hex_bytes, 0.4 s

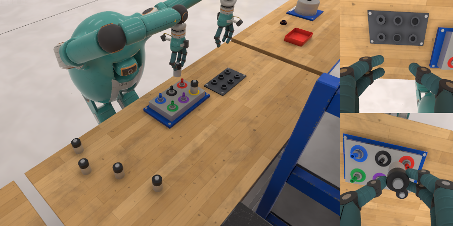R 24 660 989, -1 100 1, 47 0 88, 25, tips 0 -21 144, 12 22 146, -12 21 146. L 242 629 1139, 0 100 1, -69 0 -73, 40, tips 0 29 145, 12 -28 147, -12 -27 146. Base. Camera 1700, -1 70 72, 100 2 0

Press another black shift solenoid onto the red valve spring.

78492D93F800800800E9F800800800800800800800800800800800800800800800AEE800800800800800800800800800800800800
